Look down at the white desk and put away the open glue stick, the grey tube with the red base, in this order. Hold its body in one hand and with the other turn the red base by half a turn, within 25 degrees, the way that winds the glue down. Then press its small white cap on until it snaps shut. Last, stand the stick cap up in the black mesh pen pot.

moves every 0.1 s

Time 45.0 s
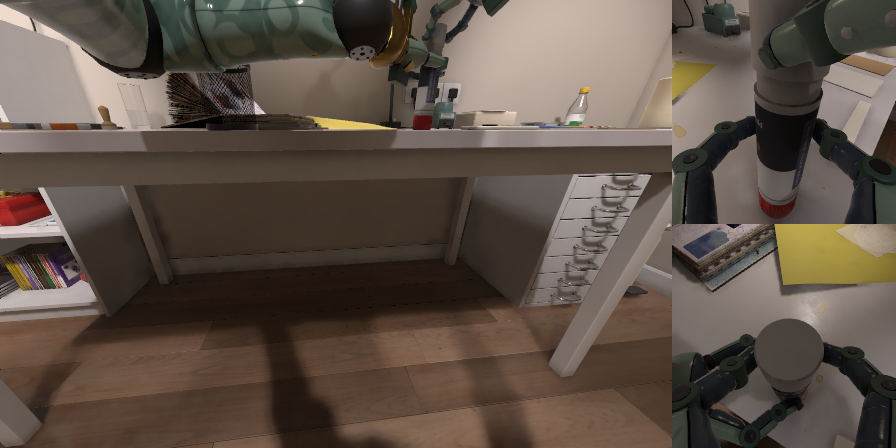C524 R539467358450556566579499561027t500483593i500521593e563473274 L539479358570515570570500429026t500519597i500482596e446475321 E539523

hold
hold
R500499498
hold
hold
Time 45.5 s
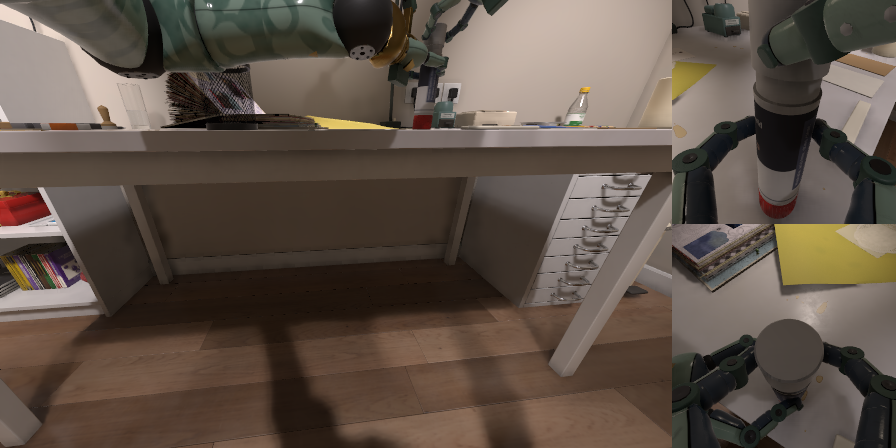C524 R539467358450556566579499561027t500483593i500521594e563473274 L539479358570515570570500429026t500519597i500482596e446475321 E539523

hold
Rt500527485i500459472 Lt500488496i500516494
Rt500509497i500478493 Li500517494
Rt500499500i500501500 Lt500487496i500518494
Rt500498500i500502500 Li500518493
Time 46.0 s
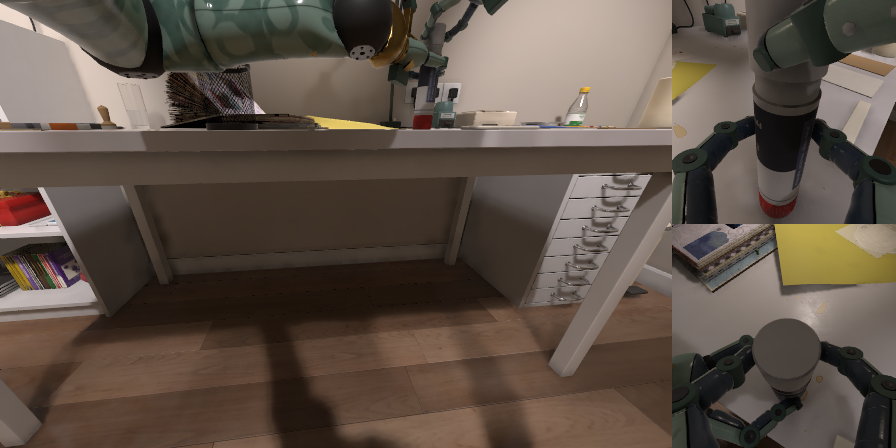C524 R539467358450556566579499561031t500481593i500522594e563473274 L539479358570515570570500429026t500518596i500482596e446475321 E539523

Ri500502500
hold
Li500518494
Rt500501499
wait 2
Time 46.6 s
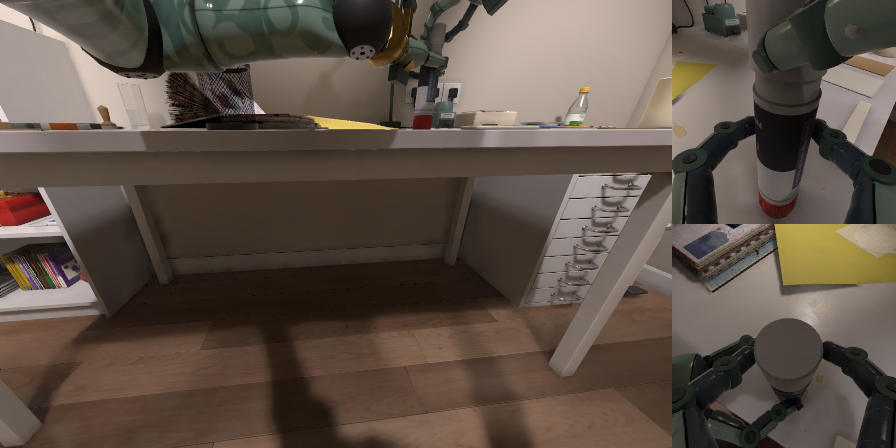C524 R539467358450556566579499561033t500480593i500524594e563473274 L539479358570515570570500429026t500518596i500482596e446475321 E539523

R500494497t500499500i500501500
R501489497499500500500t500498500
R502484497i500501500
R502482497499500500500t500497501
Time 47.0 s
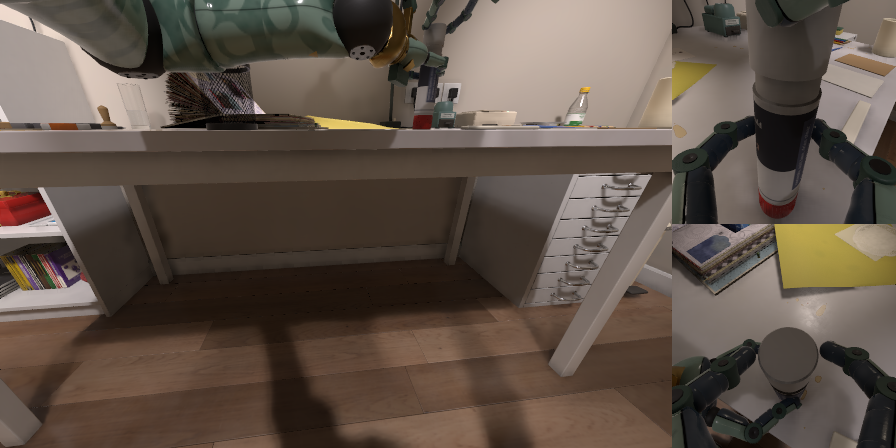C524 R539464358450556565579499561035t500479593i500525594e562469274 L539479358570515570570500429026t500518596i500482596e446475321 E539523

R502484497t500496502i500501501 Lt500488496i500517494
R502488496t500495503i500502502
R501493496
hold
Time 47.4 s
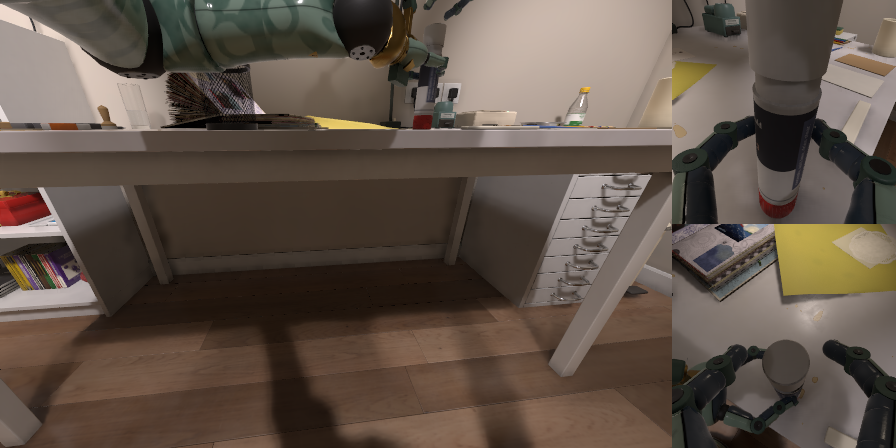C524 R540459358450557565579500561042t500474596i500527596e560464273 L539479358570515570570500429026t500518596i500482596e446475321 E539523

Rt500499501
hold
Rt500506500i500494500
Rt500512500i500488500
Rt500512500i500488500
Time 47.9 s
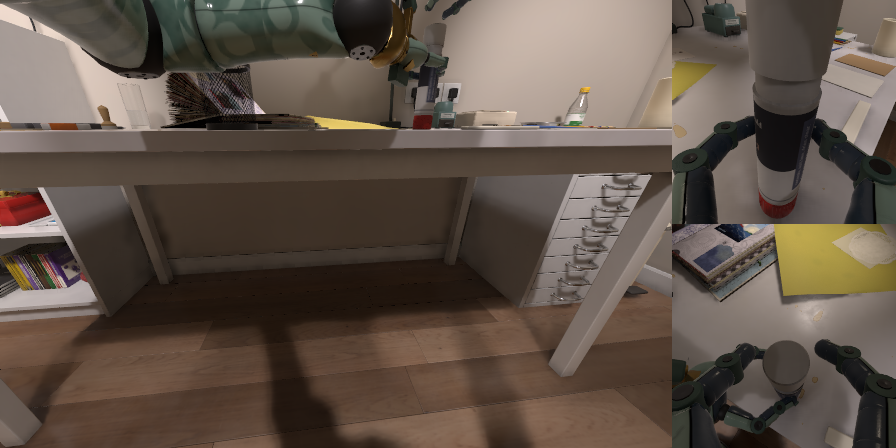C524 R540458358450557565579500561033t500479596i500522596e560464273 L539479358570515570570500429026t500518596i500482596e446475321 E539523

Rt500512500i500488500
Rt500505499i500493499
Rt500519491i500474487
Rt500505498i500493498
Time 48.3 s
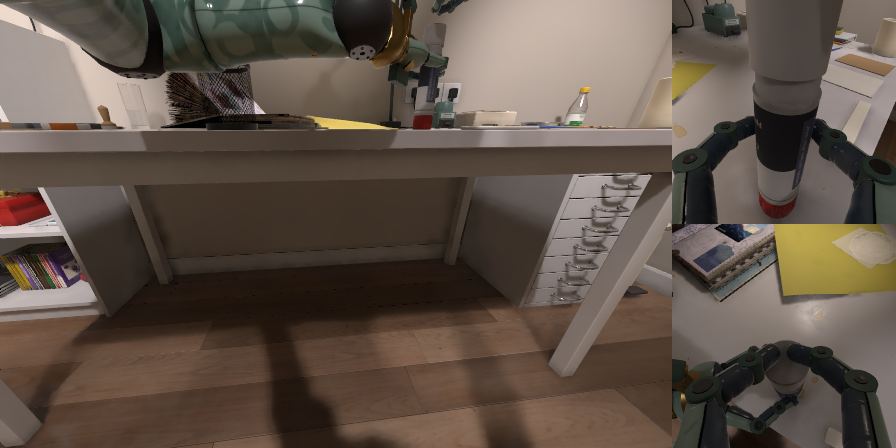C524 R540458358450557565579500561003t500493594i500506594e560464273 L539479358570515570570500429026t500518596i500482596e446475321 E539523

Rt500516491i500478486
Rt500494503i500507504
Rt500498502i500501502
Rt500495503i500507504
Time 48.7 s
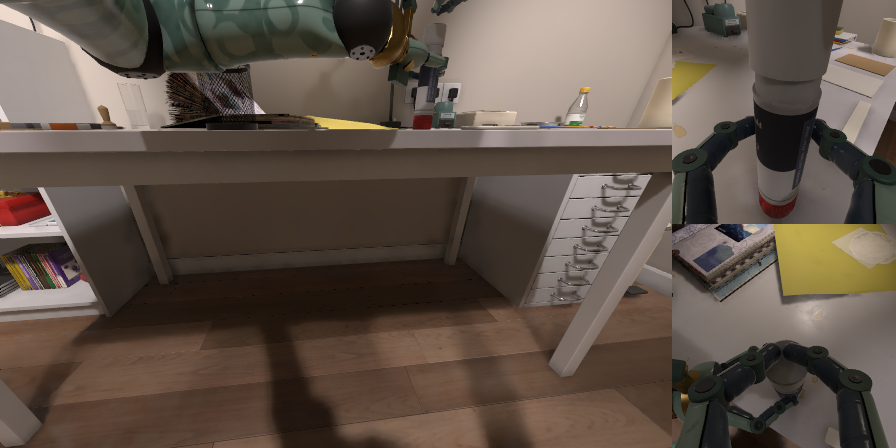C524 R540459358450557565579500561001t500493595i500505595e560464273 L539479358570515570570500429026t500518596i500482596e446475321 E539523

hold
hold
R500502498
R500505498
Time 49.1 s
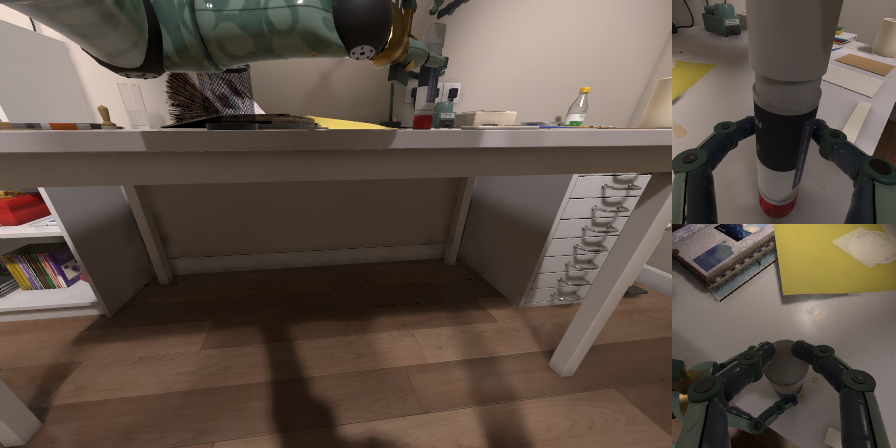C524 R540459358450557565579500561008t500490597i500509597e560464274 L539479358570515570570500429026t500518596i500482596e446475321 E539523

R500506497
R500506497
hold
hold
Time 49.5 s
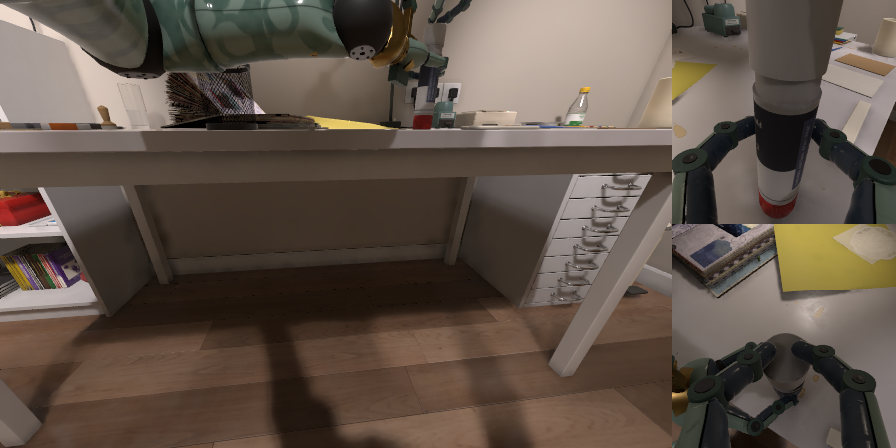C524 R540461358450557565579500561008t500490597i500509597e561467274 L539479358570515570570500429026t500518596i500482596e446475321 E539523

hold
R500501498
R500502498
hold
R501501497
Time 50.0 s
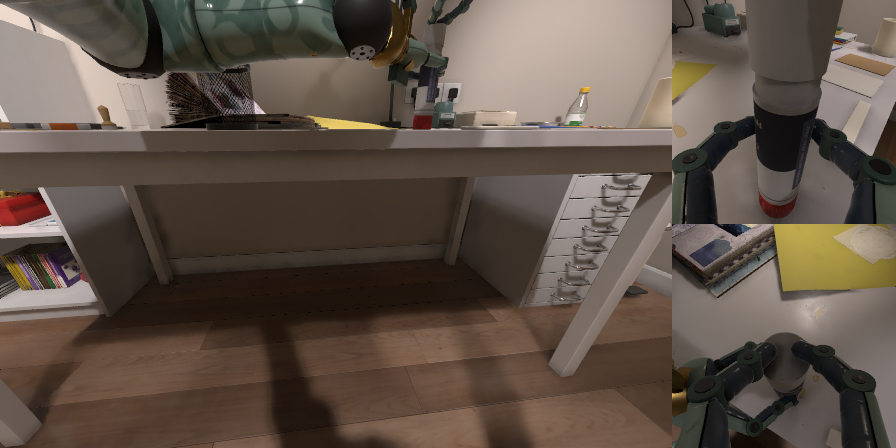C524 R540462358450557565579500561008t500490597i500509597e561467274 L539479358570515570570500429026t500518596i500482596e446475321 E539523

hold
hold
hold
R500503498
R501504499
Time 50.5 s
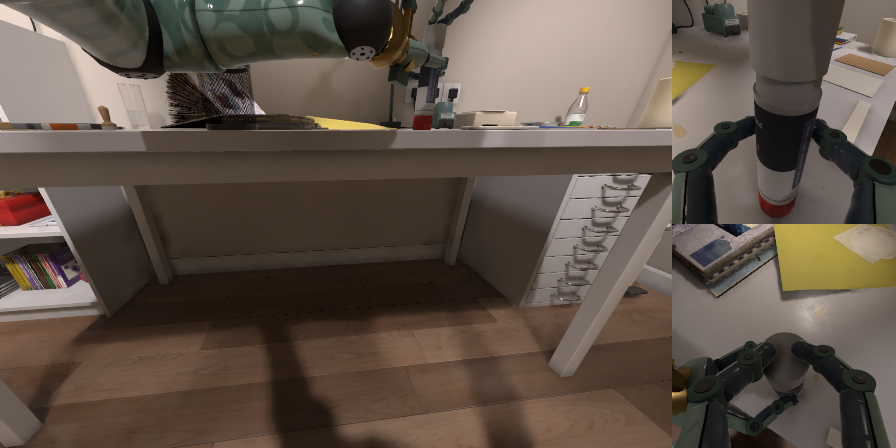C524 R540462358449556565579500561008t500491596i500509597e562468274 L539479358570515570570500429026t500518596i500482596e446475321 E539523

R501506499
R501508500
R501509500
R502511501
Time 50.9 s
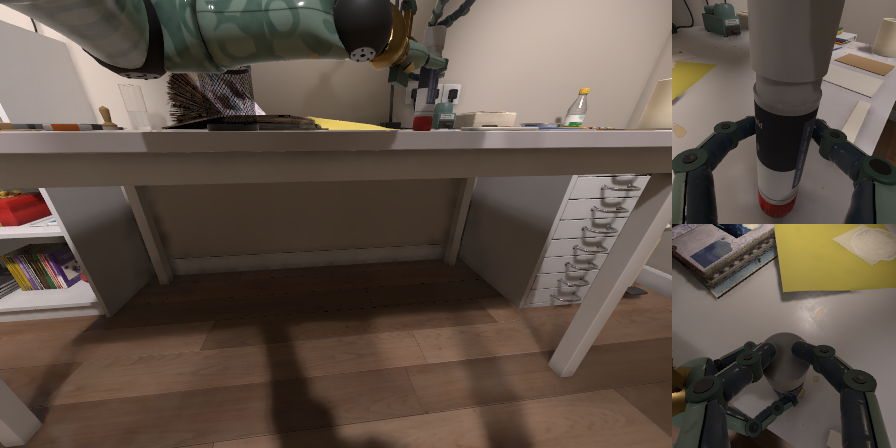C523 R540462358449555566579500562008t500490596i500509597e562468274 L539479358570515570570500429026t500519596i500482596e446476322 E539523

R502512501
R502513501
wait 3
Lt500486495i500518493
R501513501
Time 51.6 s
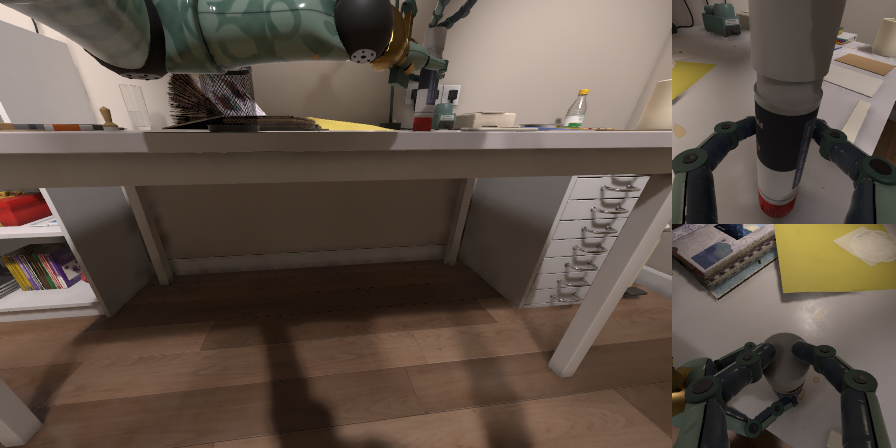C523 R540462358448555566579500562008t500490596i500509597e562468275 L539479358570515570570500429026t500519596i500482596e446476322 E539523

R501514501
Li500519493
R502514500497501498500 Lt500485495
hold
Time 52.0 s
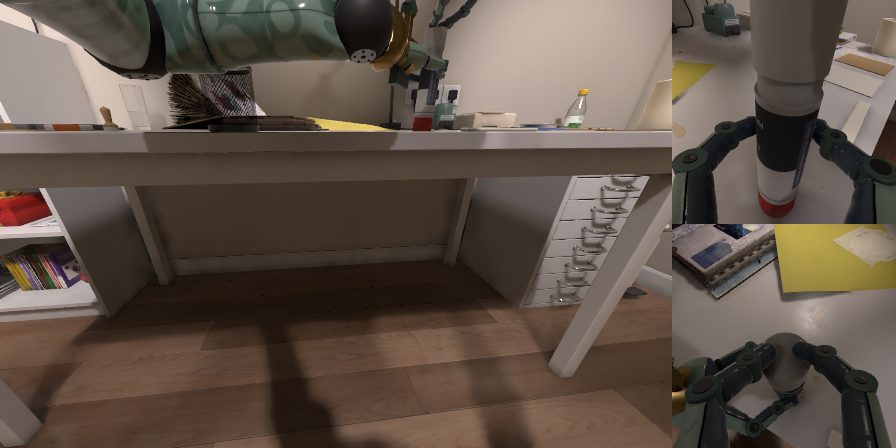C523 R540462358449555566579500561008t500491596i500510597e562469274 L539479358570515570570500429025t500519596i500482596e446476322 E539523

Lt500486495
hold
Rt500499502 Li500517494
hold
R501514502 Lt500483493i500521491
R501511502 Lt500474487i500532481
R500507501 Lt500471483i500536475
R500504500i500499500 Lt500471483i500537474
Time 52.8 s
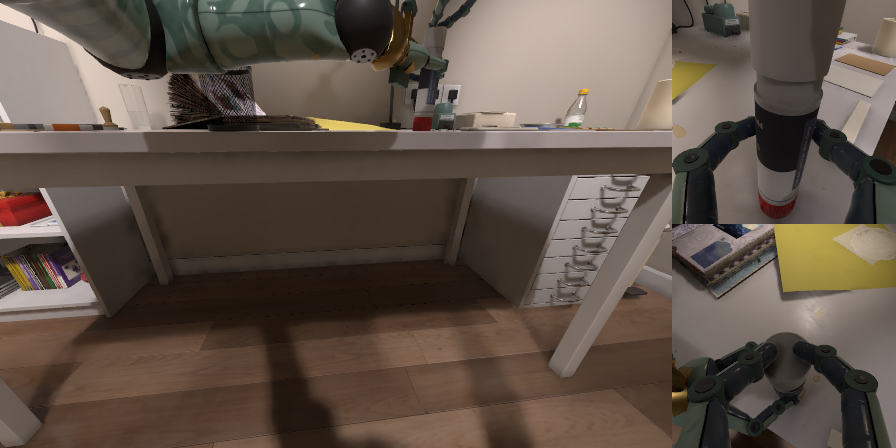C523 R540462358449556566579500561008t500491596i500510597e562468274 L539479358570515570570500429024t500518596i500483596e446476322 E539523

R500501499
R500501498t500498501i500499500
Lt500472484
hold
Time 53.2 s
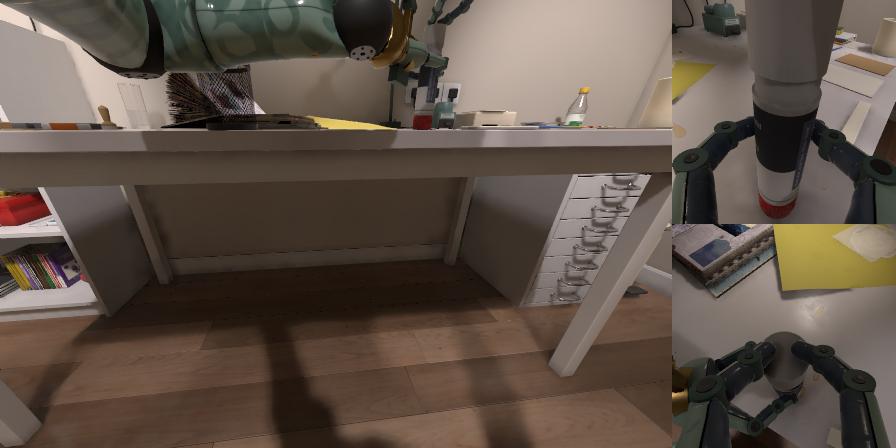C524 R540462358450557565579500561008t500490597i500509597e561467274 L539479358570515570570500429024t500517596i500482596e446475321 E539523

hold
R501501498t500499500
R501500497i500501500
hold
hold
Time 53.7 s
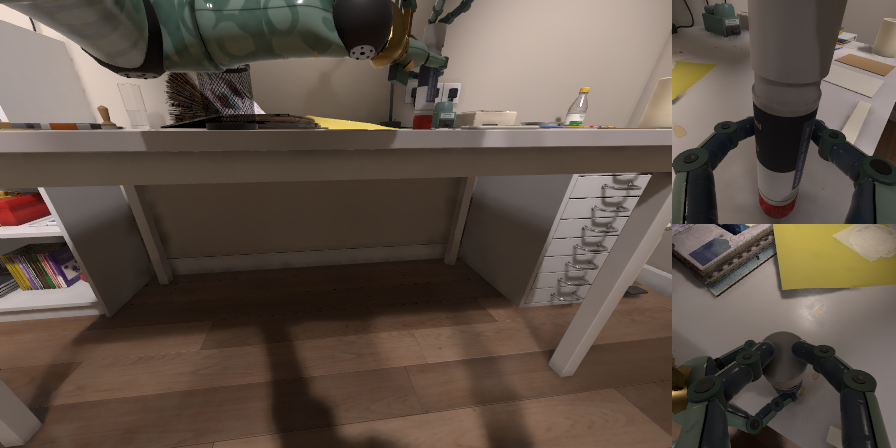C524 R540462358450557565579500561009t500489597i500510597e561467274 L539479358570515570570500429024t500517596i500482596e446475321 E539523

hold
hold
Rt500501499 L500499499
hold
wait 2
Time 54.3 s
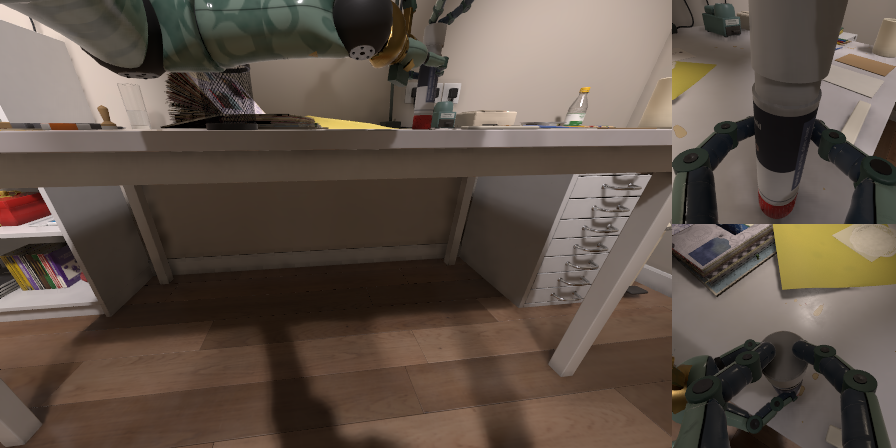C524 R540462358450557565579500561009t500490596i500510597e561467274 L539479358570515570570500429024t500517596i500482596e446475321 E539523

hold
R500500498i500499500
hold
hold
Rt500501500
hold
hold
R499500498
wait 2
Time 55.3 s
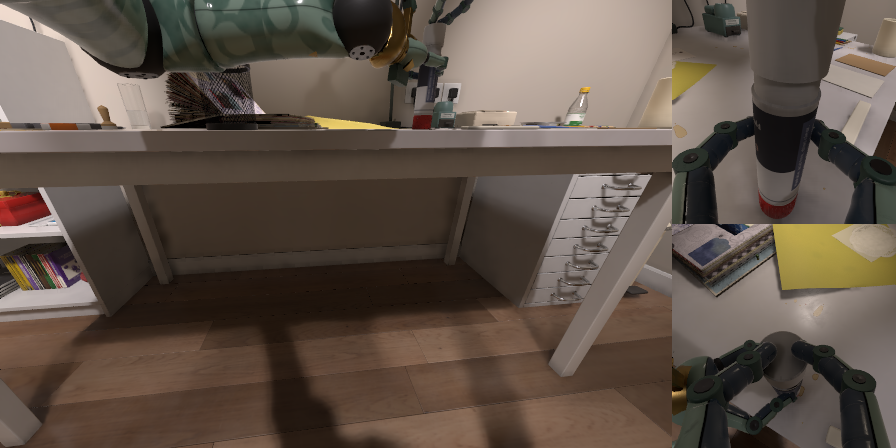C524 R540462358450557565579500561007t500491596i500509596e561467274 L539479358570515570570500429024t500517596i500482596e446475321 E539523

hold
Ri500500499
hold
hold
hold
Ri500500501
R500500498t500499501
hold
hold
Rt500499500
hold
hold
hold
R499500498i500501500
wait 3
Ri500501500
hold
Rt500498500
hold
Rt500498501
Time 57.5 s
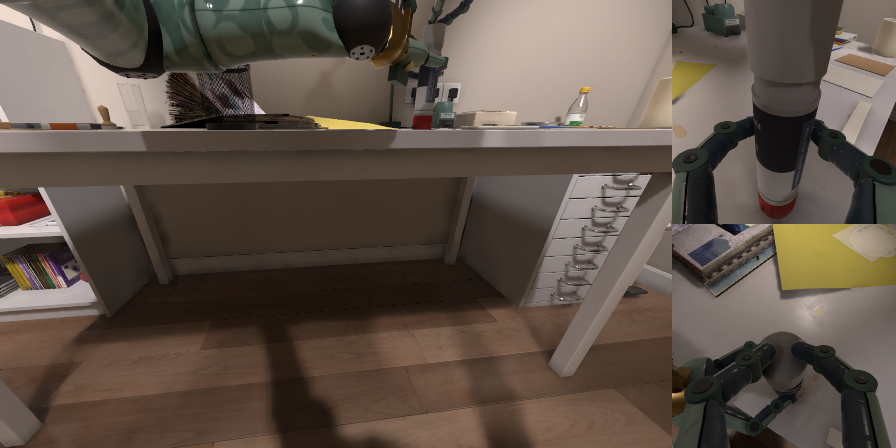C524 R540462358450557565579500561008t500490596i500509596e561467274 L539479358570515570570500429024t500517596i500482596e446475321 E539523

hold
Rt500504499i500494498
Rt500510496i500485493
Rt500512494i500483491
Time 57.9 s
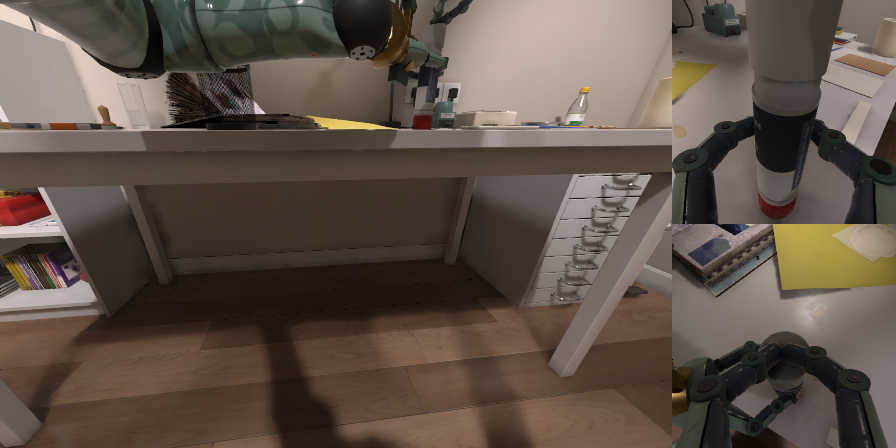C524 R540462358450557565579500561000t500495595i500502594e561467274 L539479358570515570570500429024t500517596i500482596e446475321 E539523

R500499497t500506497i500492496
R500498497t500498500i500503501
R500498498502500498500t500493502i500509503
R499498498504500496500i500509503
Ri500507502
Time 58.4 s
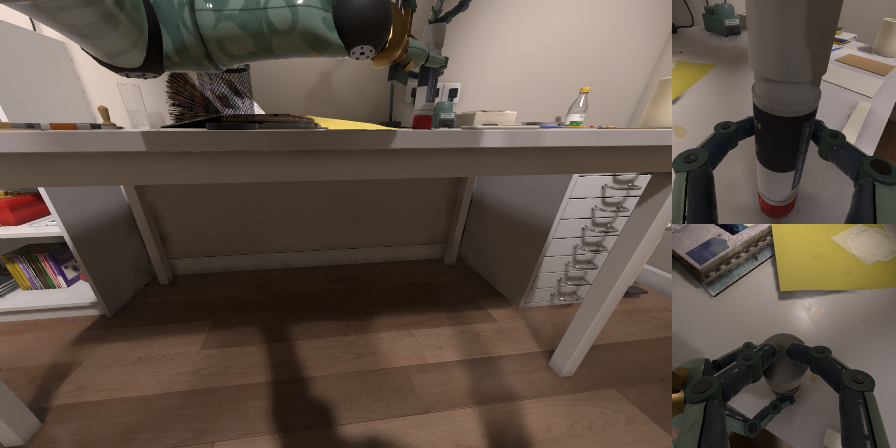C524 R540462358451557566579497561005t500491596i500506595e561467274 L539479358570515570570500429024t500517596i500482596e446475321 E539523

R500500497
hold
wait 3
R500501498t500499500
R500503498
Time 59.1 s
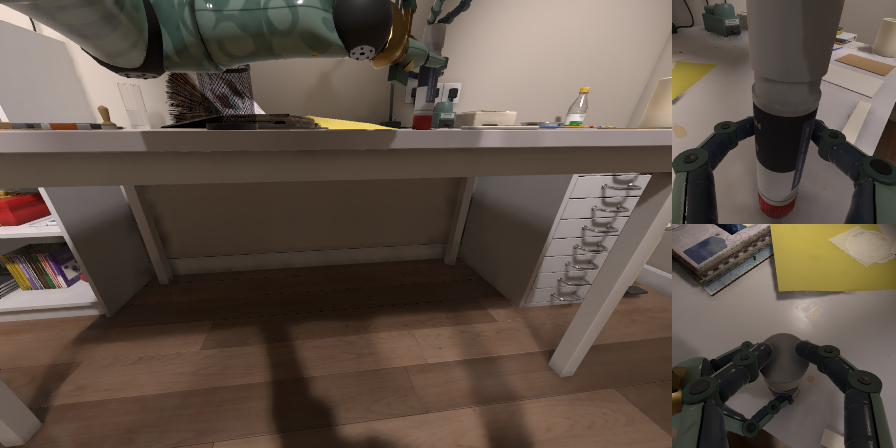C524 R540462358452557567579495561012t500488596i500511597e562468274 L539479358570515570570500429024t500517596i500482596e446475321 E539523

R500505499500500499500
R500507500
R501508500
R502510500t500498502
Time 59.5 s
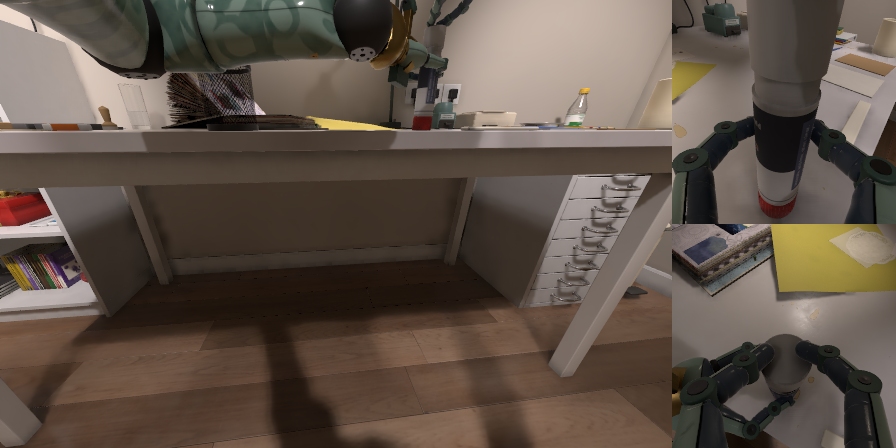C524 R539462358452556567579495561011t500489595i500511597e562469274 L539479358570515570570500429024t500517596i500482596e446476322 E539523

R502511501t500497502
hold
Rt500496503
Rt500495503
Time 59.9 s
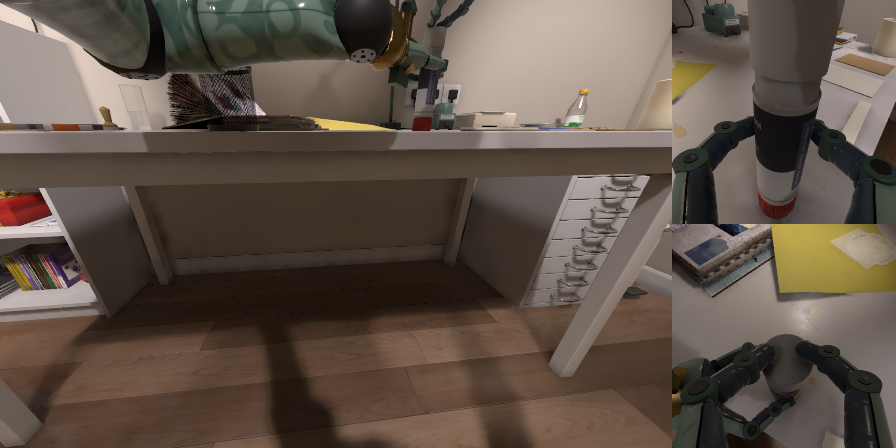C523 R540462359451556567579495561011t500490595i500511597e562469274 L539479359570515570570500429024t500517596i500482596e446476322 E539523

hold
Rt500494503
hold
R502511501498500499500t500494504
R502511501496500502500t500493504
R502511502494500504500
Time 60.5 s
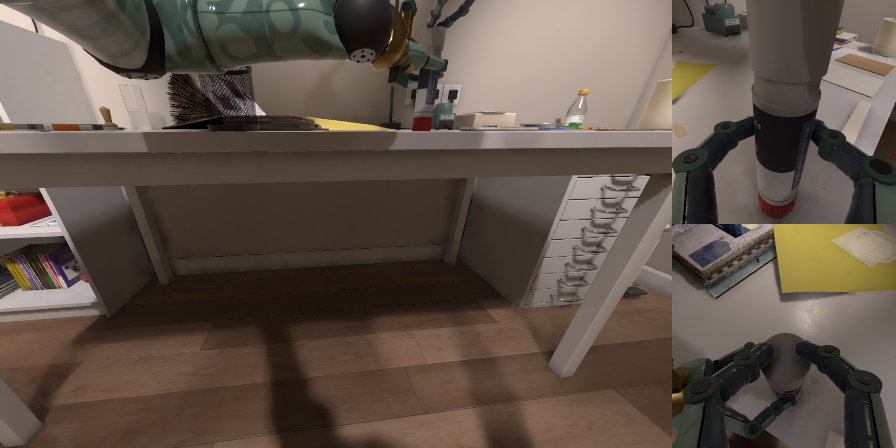C523 R540462358450555566579498562011t500489596i500511597e561468275 L539479359570515570570500429024t500517596i500482596e446476322 E539523

R503511502493500505500t500493503
R502511502493500506500
R501511501493501506500i500502501
R500511501493501505500i500504502
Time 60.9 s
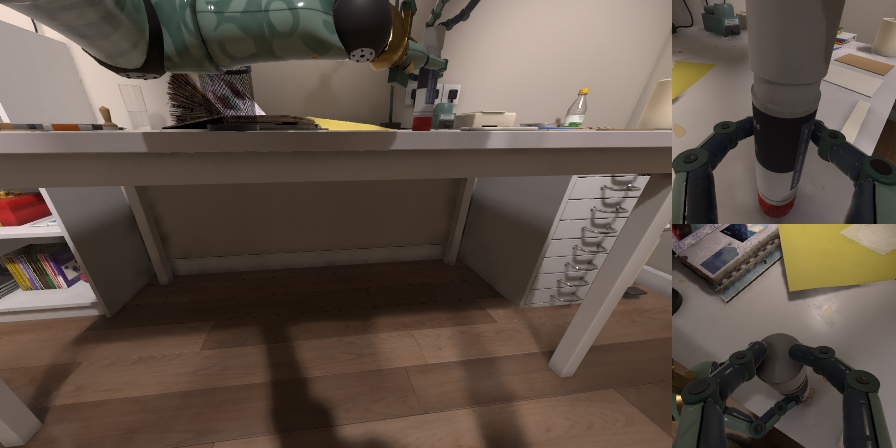C523 R540462359444555562578511561012t500485598i500507594e558463274 L539479358570515569570500429024t500517595i500482596e446476322 E539523

R500510500495500503500i500506504
R499510499t500499500i500508504
Rt500501499i500510505
Rt500502499i500512506
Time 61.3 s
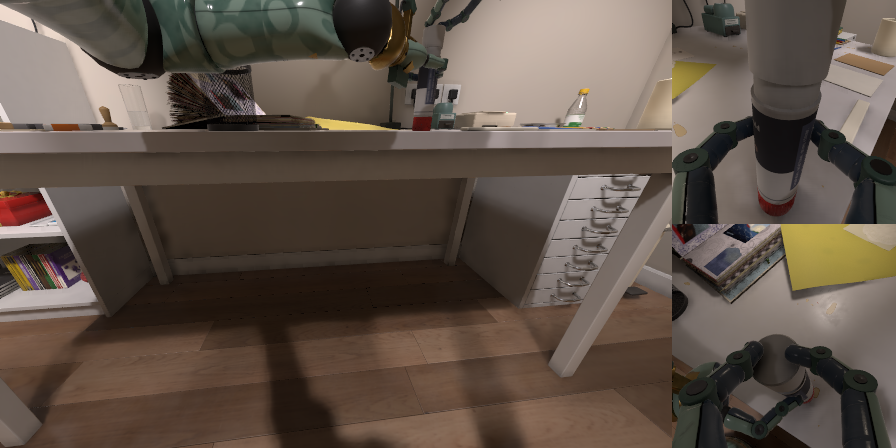C523 R540463359443555560578515561012t500483598i500506593e557460274 L539479358570515569570500429024t500517595i500482596e446476322 E539523

Rt500503499i500513506 Lt500473485i500538473
Rt500504499i500515507
Rt500504499i500516507
R499507499500500497500t500504499i500517507
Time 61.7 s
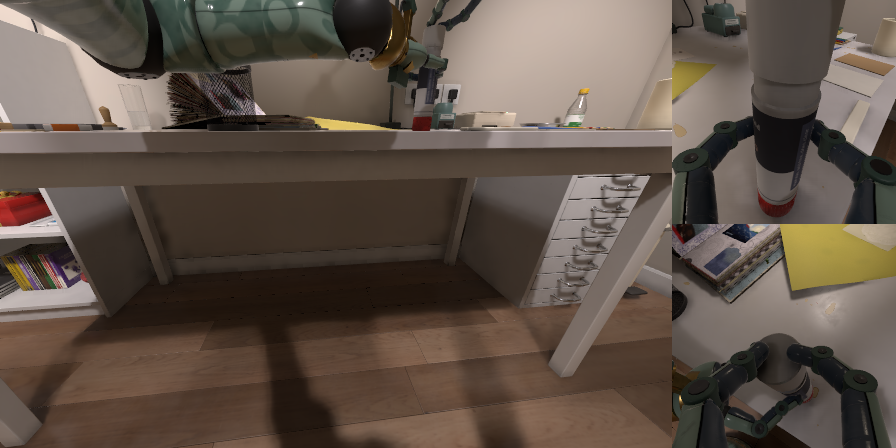C523 R541462359443555561578514561009t500487597i500507594e556460274 L539479358570515569570500429024t500517595i500482596e446476322 E539523

R498504498503500494500i500518507
R498501497503500494500t500501500i500518506
R498499496502500495500i500517504
R498498496501500497500t500499500i500516503
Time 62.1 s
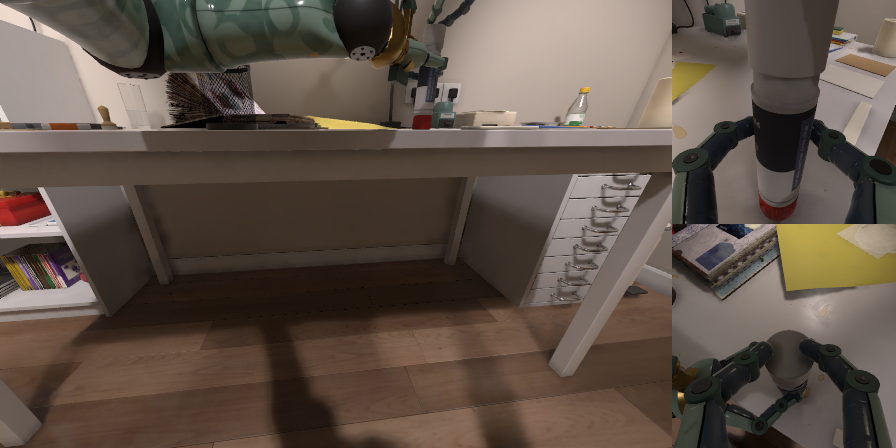C524 R540461358447557563579506561014t500488597i500514599e559464274 L539479358570515570570500429024t500517595i500482596e446475321 E539523

R499498497
Ri500500499
Ri500490497
Ri500488497
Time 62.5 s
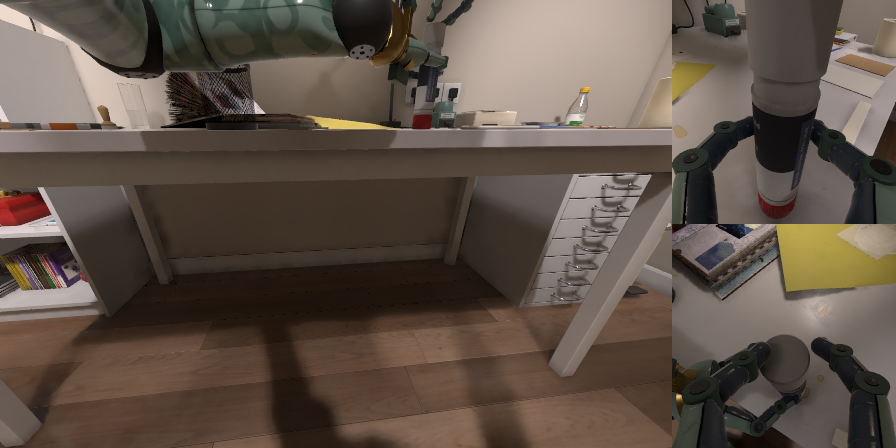C524 R540461358448557563579505561020t500488597i500518599e559464274 L539479358570515570570500429024t500517595i500482596e446475321 E539523

hold
Ri500495499
hold
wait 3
R500500498t500504499i500494498
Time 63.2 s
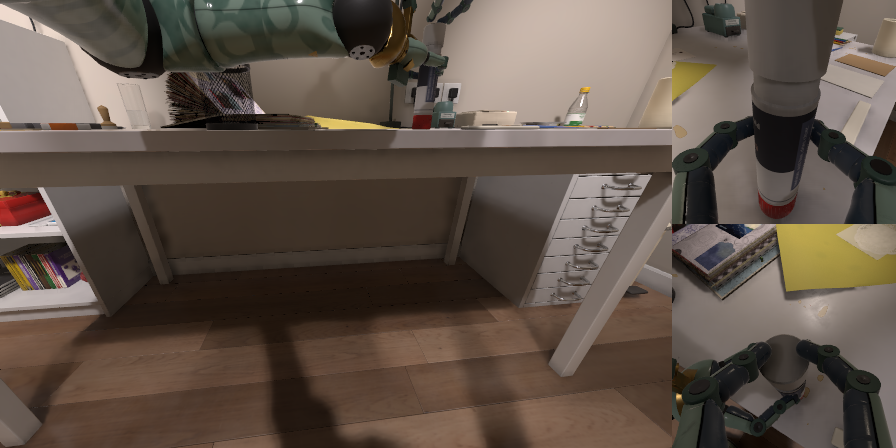C524 R540461358448557563579505561013t500488597i500512597e559464274 L539479358570515570570500429024t500517595i500482596e446475321 E539523

R499500499t500513494i500481490
R497500500t500505498i500493497
R496500500t500512494i500483491
R497500499t500498501i500503502
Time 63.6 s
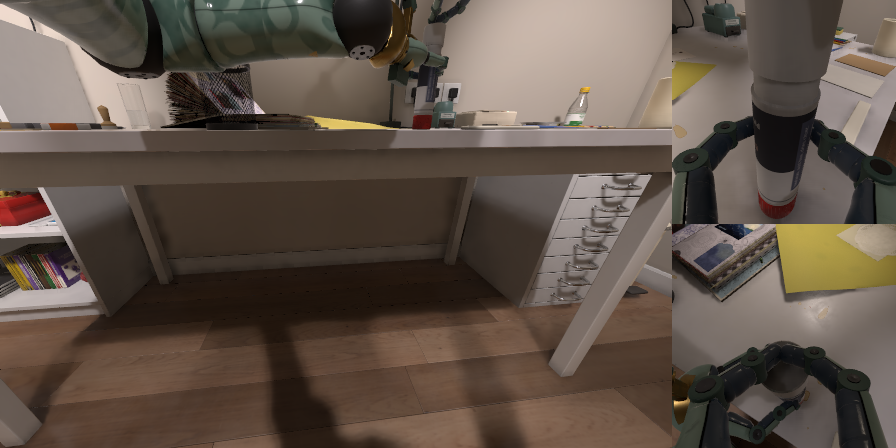C524 R539461359448557563579505561000t500494594i500502593e557461274 L539479358570515570570500429024t500517595i500482596e446475321 E539523

R499500499t500500501i500501501
R499501498t500498501i500503502
Rt500506498i500492497
Rt500500501i500503502
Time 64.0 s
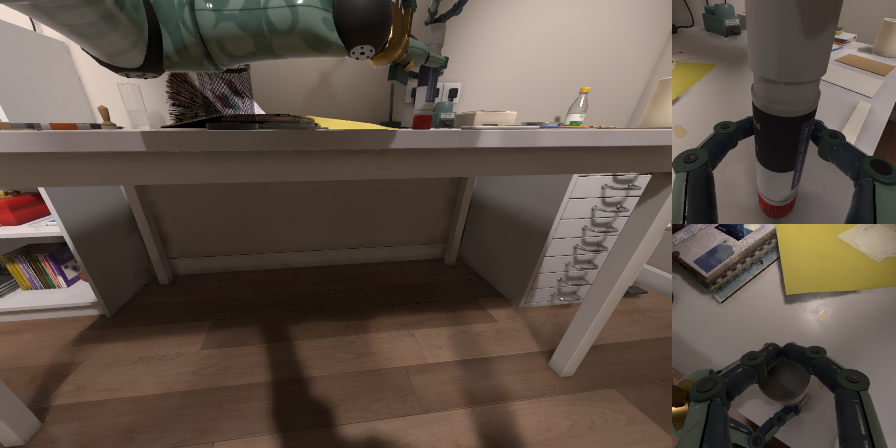C524 R538461360448557563579505561000t500493595i500504595e556460274 L539479358570515570570500429024t500517595i500482596e446475321 E539523

Rt500509495i500487493
Rt500499501i500503502
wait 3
Ri500501500
hold
hold
R499501496
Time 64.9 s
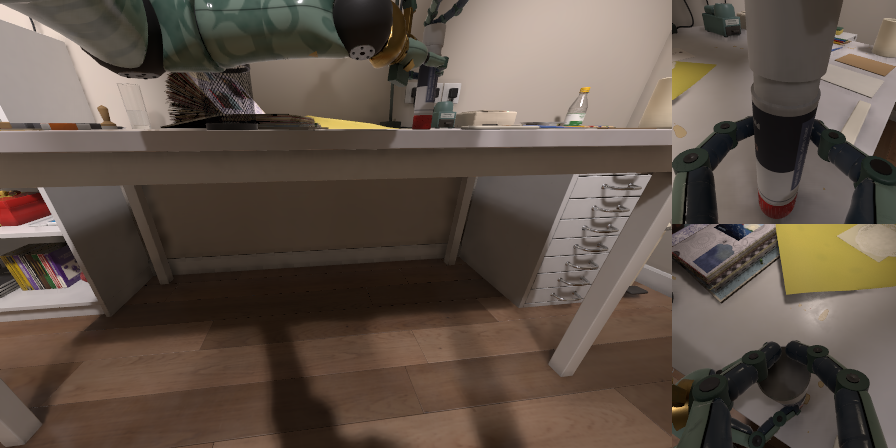C524 R538462360448557563579505561002t500493596i500506597e556460274 L539479358570515570570500429024t500517595i500482596e446475321 E539523

R499502496
R500503497
R500503498
R499504499
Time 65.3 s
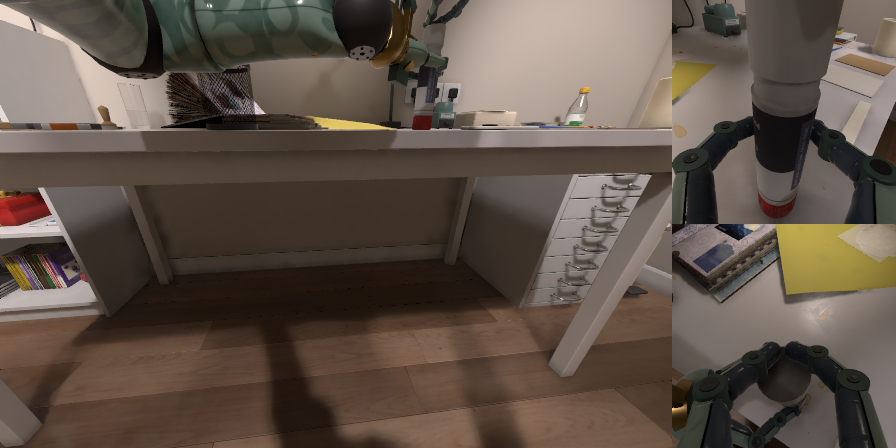C524 R538462360448557563579504561001t500493596i500505596e556461274 L539479358570515570570500429024t500517595i500482596e446475321 E539523

Ri500501501
hold
Ri500502501
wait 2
R500506498
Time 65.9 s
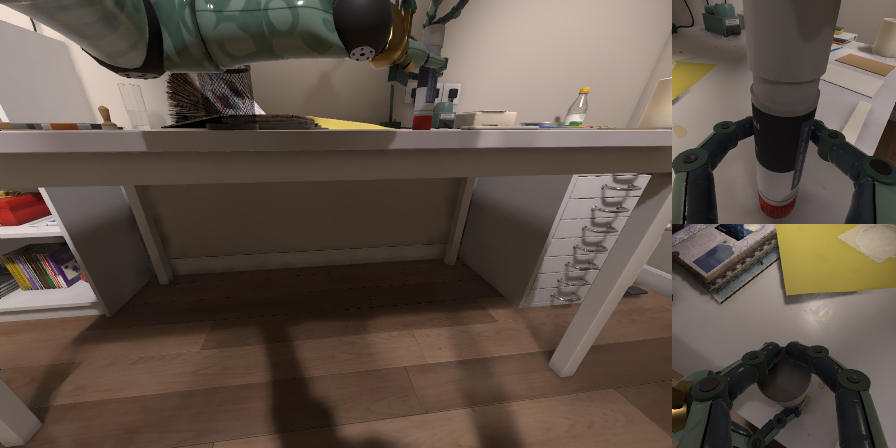C524 R538462360447557563579504561001t500493596i500506596e555460274 L539479358570515570570500429024t500517595i500482596e446476321 E539523

R500507499500500499500
R500509499i500502502
R500511500i500503502
R501513500
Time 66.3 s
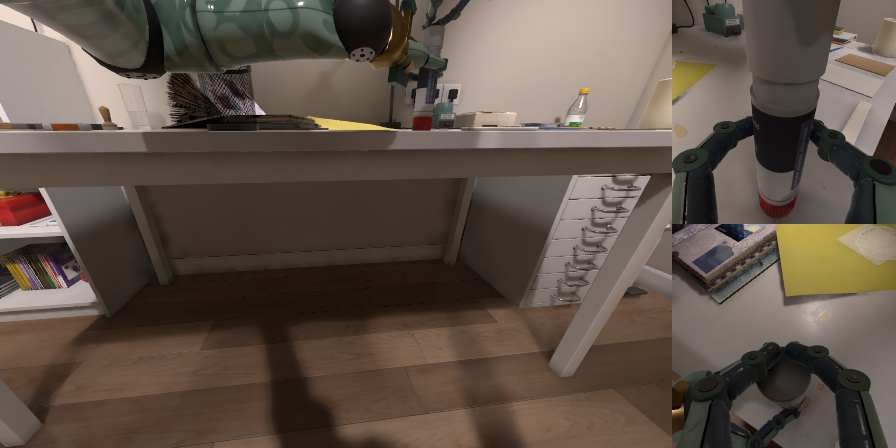C524 R538462361448556564579503562001t500493596i500505596e556461274 L539479358570515570570500429024t500517595i500482596e446476322 E539523

R500514501t500501501
Rt500504499i500495499
Rt500510495i500486493
Rt500515492i500479487 Lt500473486i500538471
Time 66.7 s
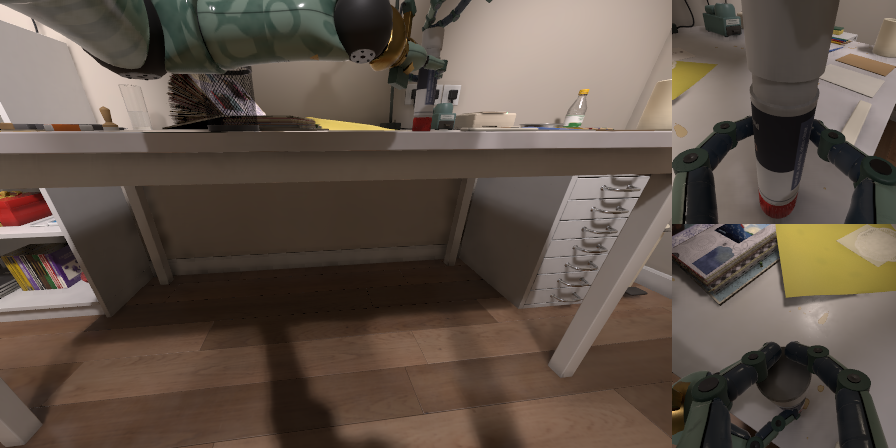C523 R538462361447555564579503562001t500493596i500505596e556461275 L539479359570515570571500429024t500517595i500482596e446476322 E539523

Rt500515491i500479486
Rt500515492i500479485
Rt500516490i500477482
R502512500t500519488i500474479
R502509499
